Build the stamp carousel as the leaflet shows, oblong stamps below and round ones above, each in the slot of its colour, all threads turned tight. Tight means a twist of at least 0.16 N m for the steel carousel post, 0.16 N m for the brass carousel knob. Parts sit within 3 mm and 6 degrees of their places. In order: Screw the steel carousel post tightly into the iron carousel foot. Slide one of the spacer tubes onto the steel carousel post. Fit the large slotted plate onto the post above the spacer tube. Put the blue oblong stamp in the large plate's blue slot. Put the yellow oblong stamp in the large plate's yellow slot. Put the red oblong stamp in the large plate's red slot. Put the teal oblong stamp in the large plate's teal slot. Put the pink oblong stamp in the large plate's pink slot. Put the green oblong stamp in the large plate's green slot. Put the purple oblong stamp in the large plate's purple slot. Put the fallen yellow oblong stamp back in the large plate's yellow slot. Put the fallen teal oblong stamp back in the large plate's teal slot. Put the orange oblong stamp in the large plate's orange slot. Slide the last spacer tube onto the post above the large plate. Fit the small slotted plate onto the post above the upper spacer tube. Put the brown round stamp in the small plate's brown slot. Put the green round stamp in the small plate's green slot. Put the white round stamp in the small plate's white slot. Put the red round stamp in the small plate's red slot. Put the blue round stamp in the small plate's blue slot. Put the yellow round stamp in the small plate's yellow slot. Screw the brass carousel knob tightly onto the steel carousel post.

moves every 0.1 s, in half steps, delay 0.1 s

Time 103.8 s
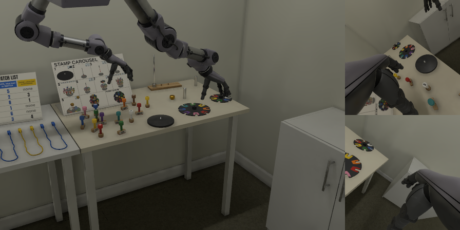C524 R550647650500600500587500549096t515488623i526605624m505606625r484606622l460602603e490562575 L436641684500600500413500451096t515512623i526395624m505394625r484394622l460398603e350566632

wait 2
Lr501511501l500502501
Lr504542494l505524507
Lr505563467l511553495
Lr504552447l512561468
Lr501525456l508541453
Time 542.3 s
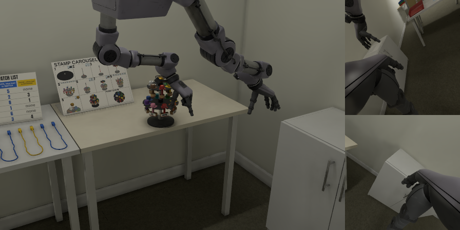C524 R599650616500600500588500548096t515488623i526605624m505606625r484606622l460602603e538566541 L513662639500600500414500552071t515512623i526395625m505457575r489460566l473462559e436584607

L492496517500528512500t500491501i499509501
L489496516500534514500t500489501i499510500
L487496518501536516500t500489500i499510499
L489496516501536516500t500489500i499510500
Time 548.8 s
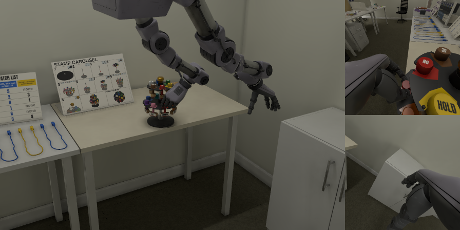C524 R599650616500600500588500548096t515488623i526605624m505606625r484606622l460602603e538566541 L494665664465584542557484581010t514471625i522438626m505456566r488459559l473461554e484576617

hold
Lt500501500i500499500
Lt500501500i500499500
Lt500503500i500497500
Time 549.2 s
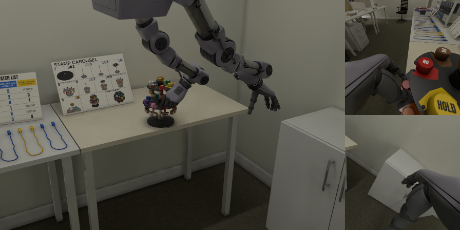C524 R599650616500600500588500548096t515488623i526605624m505606625r484606622l460602603e538566541 L494665664465584542557484581012t514473625i522436627m505456566r488459559l473461554e484576617

Lt500506499i500493499m500500502r500500502l500500502
Li501494499m500501505r500501504l500501503
Lt501502500i500497500m500500506r500501505l500501504
Lm500501505r500501504l500501503
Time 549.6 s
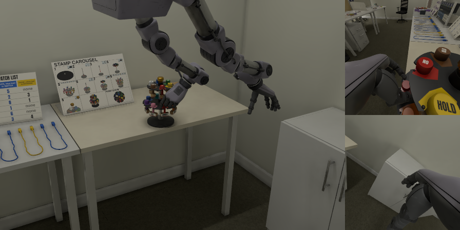C524 R599650616500600500588500548096t515488623i526605624m505606625r484606622l460602603e538566541 L494665664465584542557484581020t514478624i523430626m505456569r489460562l473462556e484576617

Li500501500m500500503r500500503l500500502
Lm500500502
Lt500499500l500500501
hold
L502498499
L507484493
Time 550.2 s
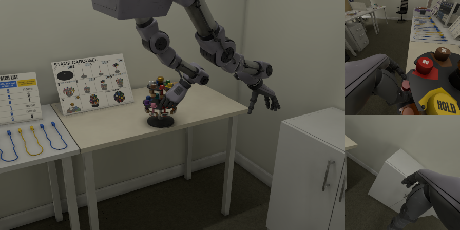C524 R599650616500600500588500548096t515488623i526605624m505606625r484606622l460602603e538566541 L494665664465584542557484581019t515477625i522431626m505456574r489460566l473462559e484576617

L514468484
L519460474
L522462467499502498500
L523474473490504492500
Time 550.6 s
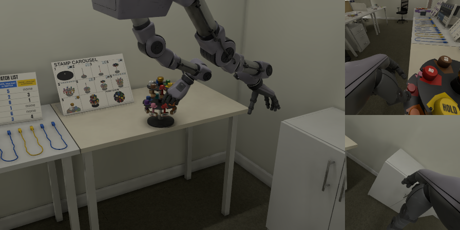C524 R599650616500600500588500548096t515488623i526605624m505606625r484606622l460602603e538566541 L497659660465584542557484580018t515477625i522431626m505456574r489460566l473462559e481579613

L524488485480506487500
L521502499475506483500
L519508504473508480500
L516512506470508479500
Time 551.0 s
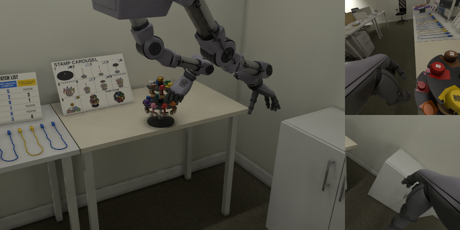C524 R599650616500600500588500548096t515488623i526605624m505606625r484606622l460602603e538566541 L502657657476592530559489580018t515477625i522431626m505456574r489460566l473462559e479580611

L516512506470508479500
L515512509473508480500
L516514506473508480500
L513512506478506483500
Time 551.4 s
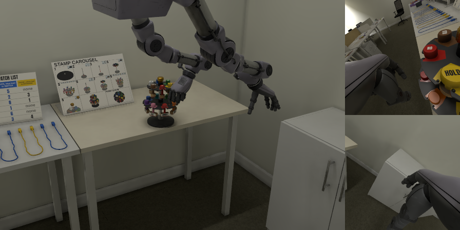C524 R599650616500600500588500548096t515488623i526605624m505606625r484606622l460602603e538566541 L506660658492599511563497577018t515477625i522431626m505456574r489460566l473462559e479578618

L510508505482504487500
hold
hold
hold
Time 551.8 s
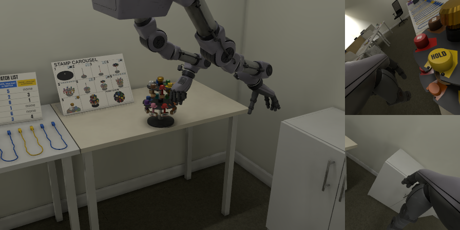C524 R599650616500600500588500548096t515488623i526605624m505606625r484606622l460602603e538566541 L508662658500600500565500576018t515477625i522431626m505456574r489460566l473462559e482575623

hold
B508502500
B522506500
L505498504499500498500 B538510500
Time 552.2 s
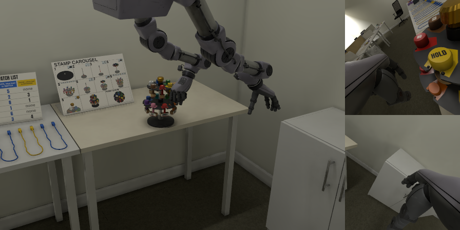C524 R600651617500600500588500548096t515488623i526605624m505606625r484606622l460602603e539566542 L509662659499600500565500576018t515477625i522431626m505456574r489460566l473462559e482575624

B549512500
B554513500
B553513500
B547512500
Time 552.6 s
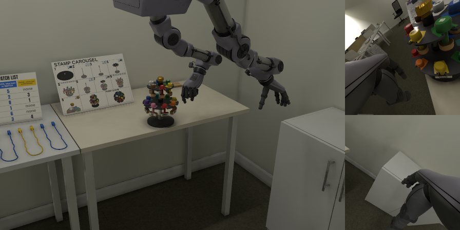C524 R616651632500600500588500548096t515488623i526605624m505606625r484606622l460602603e553566555 L525662674500600500565500576018t515477625i522431626m505456574r489460566l473462559e496575637

B534509500
B518505500
hold
hold
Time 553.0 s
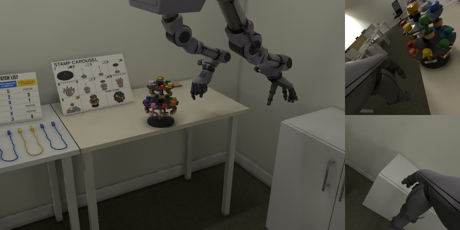C524 R626650641500600500588500548096t515488623i526605624m505606625r484606622l460602603e565566566 L536662683500600500565500576018t515477625i522431626m505456574r489460566l473462559e508575648

hold
hold
hold
hold
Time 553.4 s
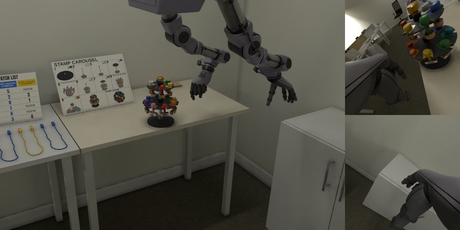C524 R625650640500600500588500548096t515488623i526605624m505606625r484606622l460602603e564566565 L535662683500600500565500576018t515477625i522431626m505456574r489460566l473462559e508575648

hold
hold
hold
hold
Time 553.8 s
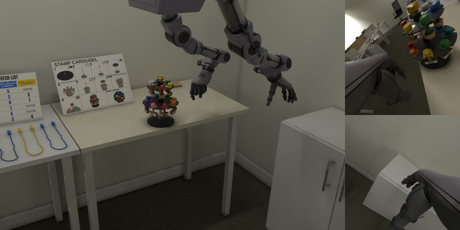C524 R625650641500600500588500548096t515488623i526605624m505606625r484606622l460602603e564566566 L535662683500600500565500576018t515477625i522431626m505456574r489460566l473462559e508575648

hold
hold
hold
hold
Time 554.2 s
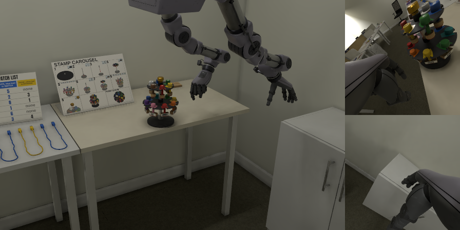C524 R625650641500600500588500548096t515488623i526605624m505606625r484606622l460602603e564566566 L535662683500600500565500576018t515477625i522431626m505456574r489460566l473462559e508575648

done
